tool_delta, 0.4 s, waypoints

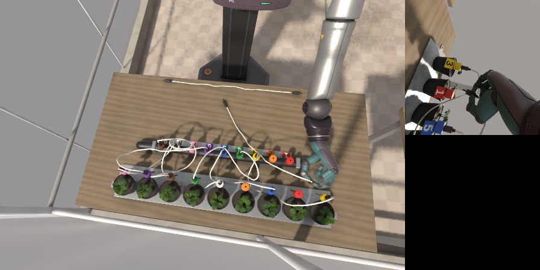R 275 749 82, -55 42 -72, 75 -13 -65, 0, tips 18 37 105, 19 57 107, 6 45 62, -10 43 56, -22 42 51. Base. Camera 909, -7 95 32, 100 7 0

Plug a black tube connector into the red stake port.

R496502542494487490500t503522484i506476482m500501499r500500500l500500500
